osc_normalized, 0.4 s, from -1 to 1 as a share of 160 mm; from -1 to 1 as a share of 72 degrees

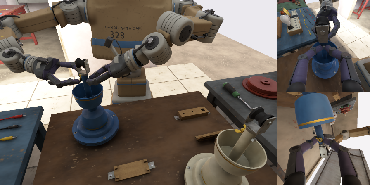R 428 -174 986, 23 96 -14, -93 26 25, 13, tips 0 -26 146, 0 5 144. L 448 -128 986, -17 -86 -49, -98 19 -1, 5, tips 0 11 146, 0 -11 146. Base. Camera 889 9 1263, -79 3 -61, 4 100 1

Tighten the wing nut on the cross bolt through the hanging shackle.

[0.037, 0.001, 0.039, 0.162, 0.679, -0.100, 0.82, 0.000, 0.013, 0.008, 0.000, 0.000, 0.000, 0.000, 0.000, 0.000, 0.000, 0.000, 0.000, 1.00, 0.000, 0.000, 0.000, 0.000, 0.000, 0.000, 0.000, 0.000, 0.000]
